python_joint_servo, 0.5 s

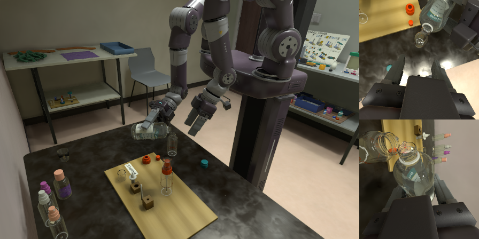R joints -28 42 64 79 -4 -68 -88, 461 43 89, 75 48 -45, 41 20 89, 62. L joints -16 20 53 124 0 -45 0, 322 114 118, 44 -13 -89, -27 -96 0, 62. Torso joints 727. Base. Camera 673 730 537, -39 -79 -48, -91 42 4
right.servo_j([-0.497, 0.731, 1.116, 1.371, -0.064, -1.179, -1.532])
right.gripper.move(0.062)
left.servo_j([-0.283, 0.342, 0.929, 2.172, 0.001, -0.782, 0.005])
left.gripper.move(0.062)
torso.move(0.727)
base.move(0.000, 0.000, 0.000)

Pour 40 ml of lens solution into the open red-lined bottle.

right.servo_j([-0.505, 0.727, 1.121, 1.373, -0.041, -1.193, -1.562])
right.gripper.move(0.054)
